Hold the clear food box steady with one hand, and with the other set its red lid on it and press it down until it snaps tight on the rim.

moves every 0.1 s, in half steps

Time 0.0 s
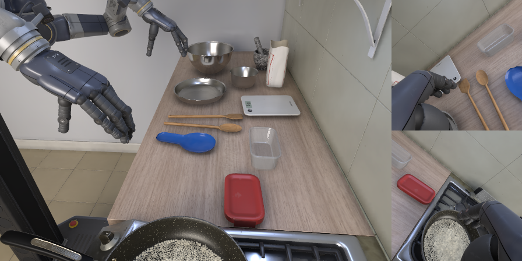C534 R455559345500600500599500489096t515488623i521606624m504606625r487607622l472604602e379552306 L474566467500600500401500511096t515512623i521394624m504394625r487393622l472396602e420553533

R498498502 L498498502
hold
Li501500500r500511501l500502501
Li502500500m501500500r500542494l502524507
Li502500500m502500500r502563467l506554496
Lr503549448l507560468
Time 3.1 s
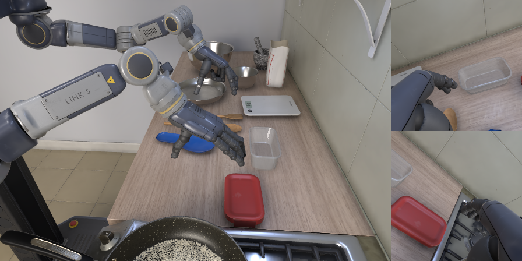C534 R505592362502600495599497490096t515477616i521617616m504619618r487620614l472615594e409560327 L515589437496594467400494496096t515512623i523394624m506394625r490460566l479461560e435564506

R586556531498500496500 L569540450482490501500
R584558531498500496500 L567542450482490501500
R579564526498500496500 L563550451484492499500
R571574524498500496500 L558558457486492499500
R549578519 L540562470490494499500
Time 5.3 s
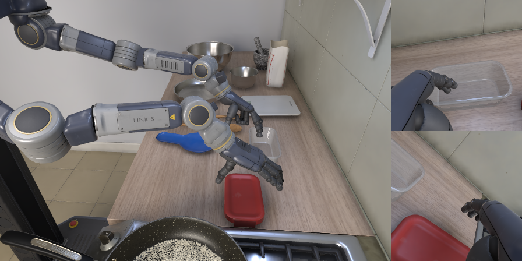C534 R529619370505600494599495490096t515475616i521619616m504619618r487620614l472615594e424566354 L533620422498588453401492489096t515512623i523394624m506394625r490460566l479461560e437572481

L474522499497500510500
L462498494497500518500
L452490493499498518500
L450490493499496516500
L450494491499494512500
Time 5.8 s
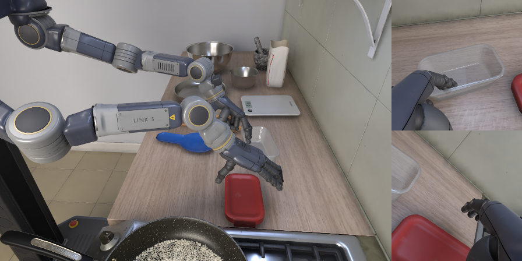C534 R529619370505600494599495490096t515475616i521619616m504619618r487620614l472615594e424566354 L523622421487586451403478487096t515512623i523394624m506394625r490460566l479461560e436575485

L458490492500494508500
L480468497498496506500
L504444504498498502500e512468501
L519442519490498493500
L526458536483496485500
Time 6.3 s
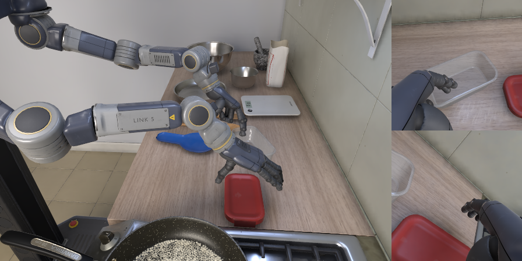C534 R529619370505600494599495490096t515475616i521619616m504619618r487620614l472615594e424566354 L521612421488584448404476484096t515512623i523394624m506394625r490460566l479461560e436573489

L527480546477492481500
L525494549475492479500
L523500549475492479500
L523500547475492479500
L523502547475492479500
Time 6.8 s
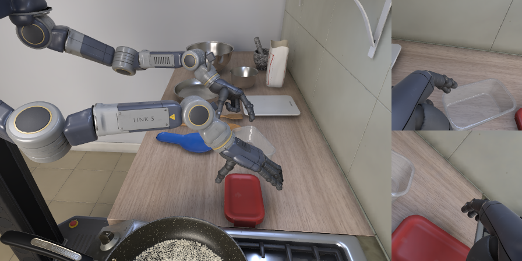C534 R529619370505600494599495490096t515475616i521619616m504619618r487620614l472615594e424566354 L529609433507571430402491481096t515512623i523394624m506394625r490460566l479461560e429583500

L523508545475492479500
L516528533481494483500
L509542519490496491500e488518493
L502530506496498496500
hold
